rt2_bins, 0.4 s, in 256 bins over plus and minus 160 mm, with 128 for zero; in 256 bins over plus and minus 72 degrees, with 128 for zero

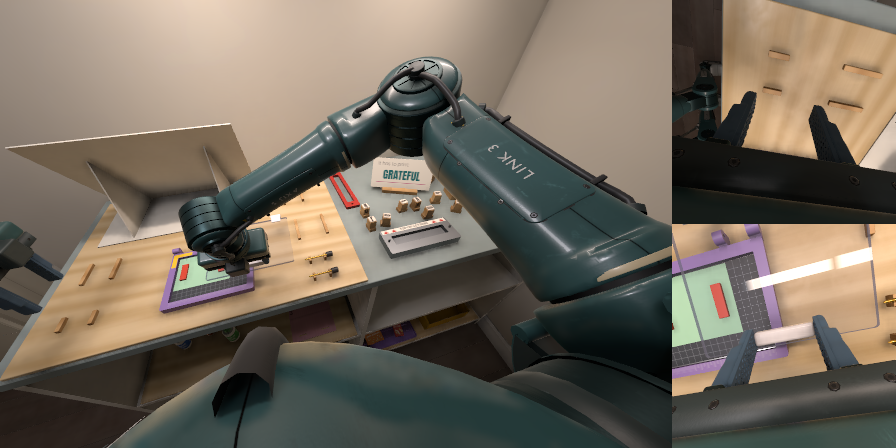R 435 81 933, 37 -1 -93, 0 -100 0, 59. L 444 433 971, -1 1 -100, 100 0 -1, 57. Base. Camera 107 -22 1342, 67 -20 -71, -28 -96 0

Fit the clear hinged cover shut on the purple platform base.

0 113 192 125 127 128 128 140 128 128 128 128 128 128 123 128 128 128
